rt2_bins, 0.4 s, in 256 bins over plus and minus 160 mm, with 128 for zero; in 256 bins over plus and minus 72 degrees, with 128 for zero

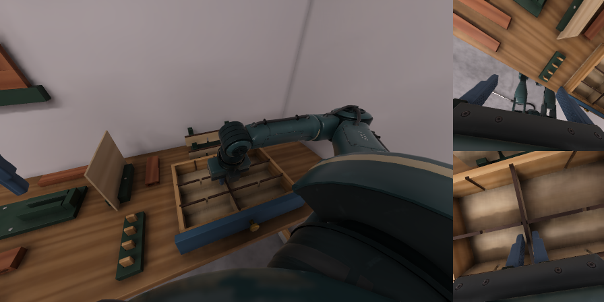R 357 -258 57, 28 -9 -96, -31 -95 0, 16. L 387 149 271, 0 0 -100, 0 -100 0, 110. Base. Camera 96 -54 439, 61 -49 -62, -63 -78 0

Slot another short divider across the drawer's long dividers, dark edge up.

0 131 127 148 128 128 130 218 128 128 128 128 128 128 0 128 128 128
